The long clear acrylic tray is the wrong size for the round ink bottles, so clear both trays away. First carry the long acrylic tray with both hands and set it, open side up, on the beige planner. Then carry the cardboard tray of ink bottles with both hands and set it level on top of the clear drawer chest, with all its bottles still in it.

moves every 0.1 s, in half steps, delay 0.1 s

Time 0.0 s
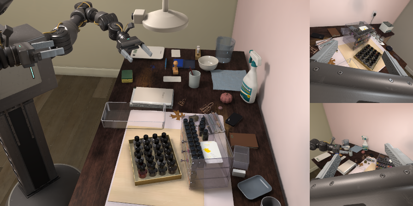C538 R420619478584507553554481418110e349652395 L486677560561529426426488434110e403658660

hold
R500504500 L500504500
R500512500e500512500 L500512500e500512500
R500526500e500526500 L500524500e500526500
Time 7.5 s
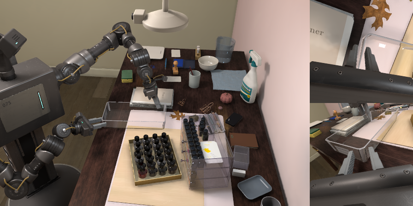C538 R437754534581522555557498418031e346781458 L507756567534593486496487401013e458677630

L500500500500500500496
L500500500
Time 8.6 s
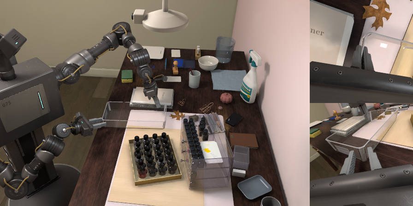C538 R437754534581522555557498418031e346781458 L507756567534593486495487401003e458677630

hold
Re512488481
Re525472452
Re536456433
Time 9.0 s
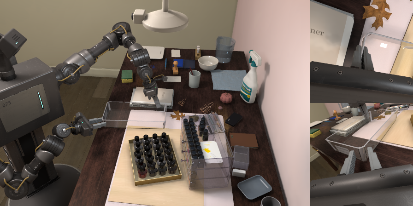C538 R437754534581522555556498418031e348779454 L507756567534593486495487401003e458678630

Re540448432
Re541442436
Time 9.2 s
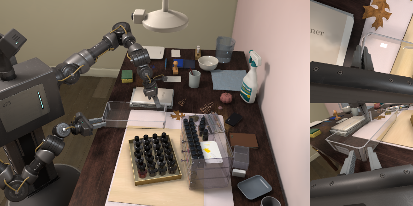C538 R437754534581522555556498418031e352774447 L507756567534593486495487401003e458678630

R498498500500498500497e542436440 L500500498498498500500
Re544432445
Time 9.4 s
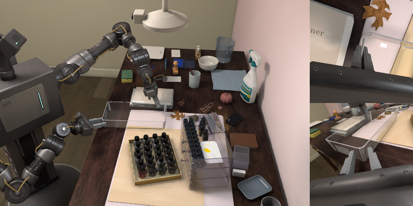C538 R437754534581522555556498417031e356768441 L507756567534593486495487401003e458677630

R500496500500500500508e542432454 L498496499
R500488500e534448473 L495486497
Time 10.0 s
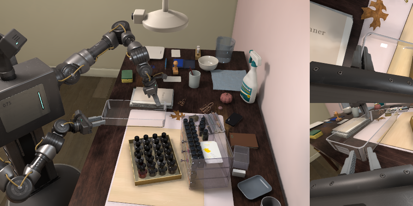C538 R436746534580522555557498418029e366753433 L507748567534593486495487401003e456673630

R525436525503486497500e547426498 L497436554500484500500
R537460538503480497500e541438506 L499458585500476500500
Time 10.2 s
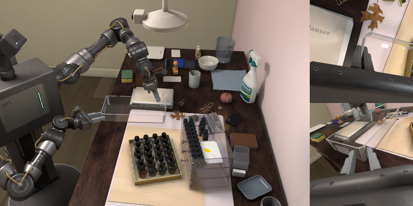C538 R438739536578521559561498421029e370746433 L507741571534593488499487401003e452668631

R545484546503474497500e531462517 L498482606502470500500
R550498551504470499500 L498498614502468501500
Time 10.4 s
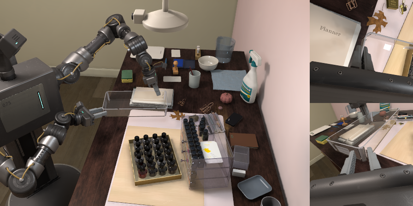C538 R440738539574520564566498424029e373741434 L507739579535593490506487401003e446666635

R555500552504470499500 L496500615500468502500
R556502556504470499500 L494500615500466502500
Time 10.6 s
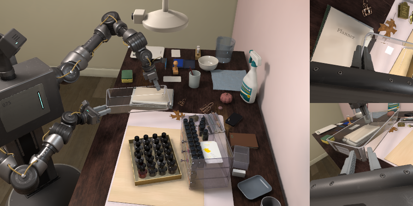C538 R446738545565519573575499434029e376739436 L507740593536593496518488402003e440664638

R556504556504470499500 L492502614500466502500
R554512556502472501500 L490510606500468502500
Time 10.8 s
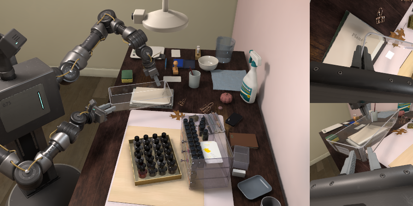C538 R450738549559518578580499440029e379737441 L507740602536593499526489404003e435663641

R548522550502476501500 L490520591502474500500
R532536535502484500500 L492536558500482500500
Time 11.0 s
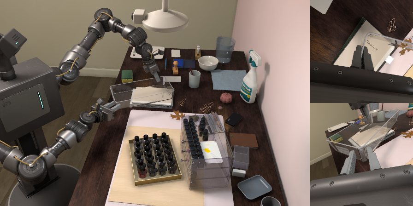C538 R455740554551518584585500448029e382735447 L506741612536593503536489407003e431663643

R516544521e507506527 L494544524
R504538509e501506512 L497538503
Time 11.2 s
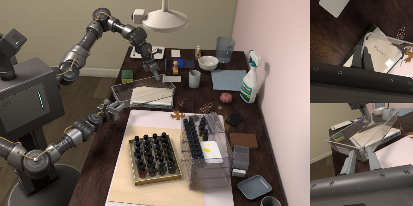C538 R458744556547518587588500452029e383735449 L506745617536593505540489409003e431665644

R501526506e501502506 L497526497
hold
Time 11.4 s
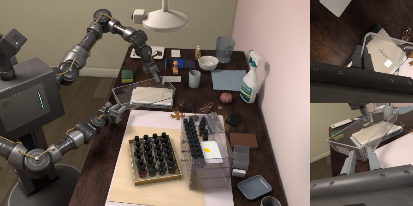C538 R458748557547517587588500452029e383735449 L506749618536593505540490409003e432666644

R501504506500500500500
hold
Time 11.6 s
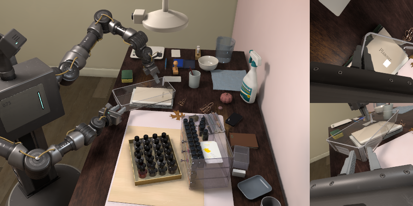C538 R458748557547517587588500452029e383735449 L506749618535593506541490409003e432666644

hold
R501502506500500500521 L497502497498498500519
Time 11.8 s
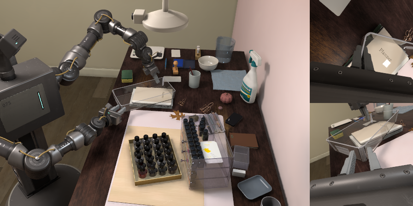C538 R458748557547517587588500453029e383735449 L506749618535593506541490409003e432666644

hold
hold
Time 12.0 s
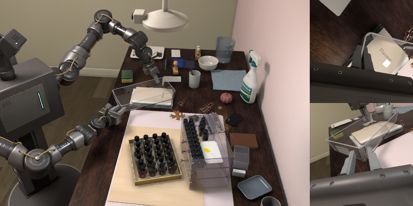C538 R458749557547517587588500453042e383736450 L506750617535594506541490409021e432666644

hold
hold
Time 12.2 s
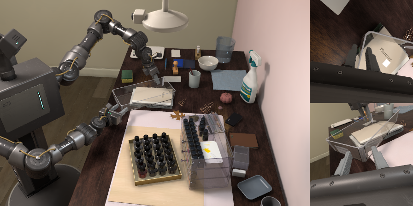C538 R458749557547517587588500453050e383736450 L506750617535594505541490410022e432666644

hold
hold
R497498497 L500498500
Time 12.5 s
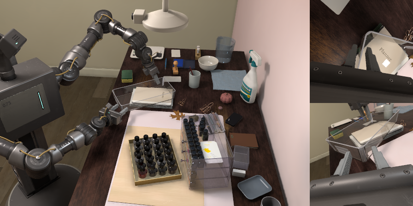C538 R458749557547517587588500453050e383736450 L506750617535594505542490410022e432666644

R492496485 L498486500
R484490469 L492468500
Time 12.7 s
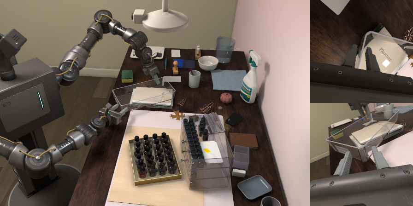C538 R458748557547517587588500453050e383736449 L506749617535594505542490410022e432666644

R472476447 L483448498
R461458429500500500500 L472434497
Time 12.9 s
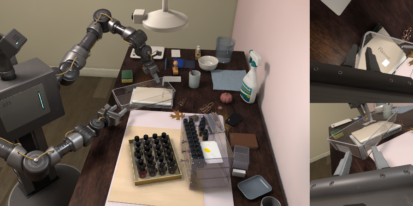C538 R456747552547517587588500452050e381735444 L504745617535594505542490410022e430663644

R460446415498502500500 L456428482500502500500
R468442409499502502504 L445432462502502500495
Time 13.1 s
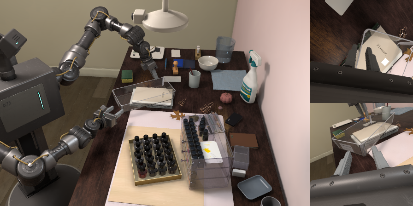C538 R451740542548518586587500452050e378733435 L499736615535593505541489409022e425659644

R482460399495504503500 L457456430503504497500
R498480387493506506500 L480482406505506495500
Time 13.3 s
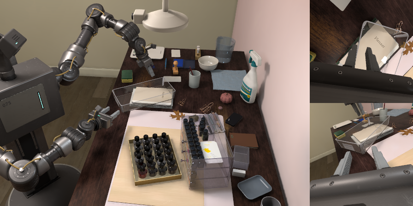C538 R449737534548519585587500451054e375729427 L495732611536593506540490409021e423656643

R508498378493508506500 L501502390505508495500
R510504380493508506500 L509508388505510495495e574474444
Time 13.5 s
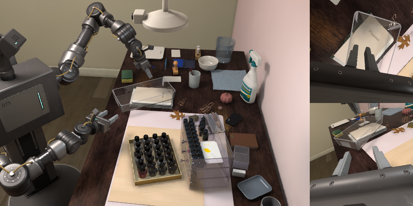C538 R450736523550522584586501448054e371726419 L495732600538592507538491408017e429654639

R510506380491508506500 L509510388505510495500e576460425
R510504380491508506500 L507508389505508495500e575458413
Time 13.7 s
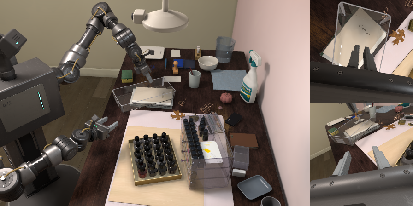C538 R451737511552526581584501446054e367723413 L496733589540591508534493406012e437650632

R514504379491510506500 L508508386505508495500e577466406
R523506381491510506500 L510508388505510495500e571466397
